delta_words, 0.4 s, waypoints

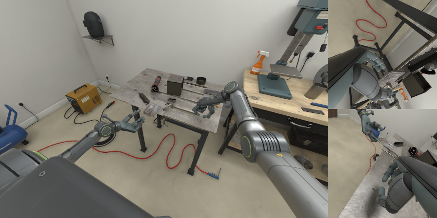R 238 577 560, -8 99 -8, -91 -5 40, 6, tips 21 38 128, 21 74 129, 7 52 89, -12 48 79, -25 47 71. L -156 593 589, 73 -21 65, -16 -98 -14, 62, tips 18 -15 148, 28 -95 149, 7 -95 149, -12 -48 79, -25 -47 71. Head 26 42. Camera 1511, 0 67 74, 100 0 0

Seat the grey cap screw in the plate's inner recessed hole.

R left 3 down 20 near 5 tipaway 0 close 1t500500500i500500500m500500500r500500500l500500500 L right 21 down 11 away 20 tipaway 0 close 13t500494500i500508500m500508500r500499500l500500501
